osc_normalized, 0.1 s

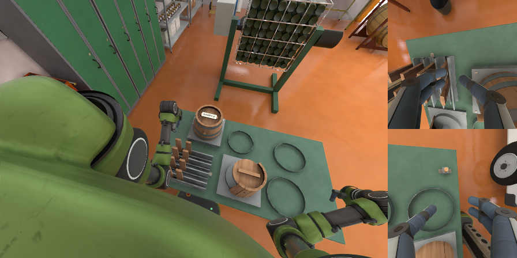R 429 -572 265, -24 -27 -94, -92 -23 30, 59, tips 0 -39 145, 12 37 146, -12 37 146. L 430 371 240, -22 -1 -97, 97 3 -22, 23, tips 0 21 145, 12 -19 146, -12 -20 147. Base. Camera 95 38 1003, 44 25 -86, 50 -87 0

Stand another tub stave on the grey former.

[-0.001, -0.003, -0.001, 0.000, 0.000, 0.000, 0.06, 0.000, 0.000, 0.000, 0.000, 0.000, 0.000, 0.000, 0.000, 0.000, -0.001, -0.003, 0.001, 0.000, 0.000, 0.000, 0.62, 0.000, 0.000, 0.000, 0.000, 0.000, 0.000, 0.000, 0.000, 0.000, -0.061, -0.088, 0.020]
